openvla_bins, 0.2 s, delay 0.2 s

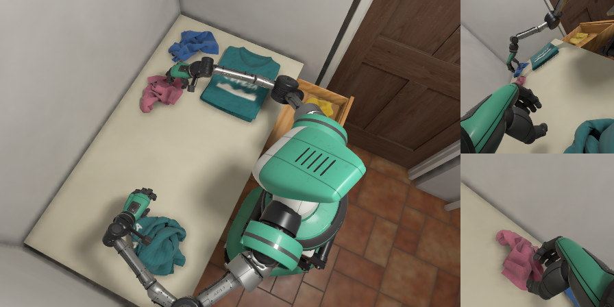R -233 -304 1469, -21 32 92, -91 -41 -6, 39, tips 14 20 124, 21 74 126, 4 74 126, -12 74 122, -27 76 109. L -299 189 1247, 8 13 99, -37 93 -9, 30, tips 15 -24 124, 21 -70 125, 4 -69 125, -12 -70 122, -28 -72 109. Base. Camera 2187, 2 -35 -93

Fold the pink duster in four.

121 133 124 130 128 128 104 128 128 128 128 128 128 128 128 128 128 128 128 128 128 128 128 128 128 128 128 128 82 128 128 128 128 128 128 128 128 128 128 128 128 128 128 128 128 128 128
